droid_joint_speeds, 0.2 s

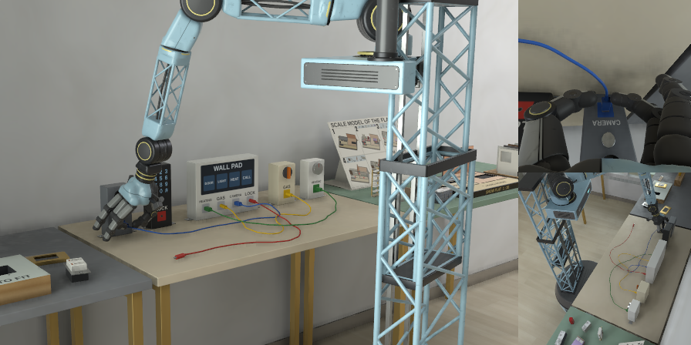R joints -38 79 -8 86 34 -7 -78, 724 359 35, 39 4 -92, 12 99 10, 20, tips 0 -24 157, 30 95 176, 0 19 160, -30 95 176. Torso joints 783. Base. Camera -913 1798 638, 60 -77 -20, -79 -62 1

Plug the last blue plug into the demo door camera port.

[0.17, -0.03, 0.22, 0.09, -0.08, -0.18, 0.02, 0.87, 0.000, 0.016, 0.000, 0.000, 0.078, -0.043, 0.000, 0.000, 0.000, 0.000, 0.082, -0.042, 0.000, 0.000, 0.000, 0.00]
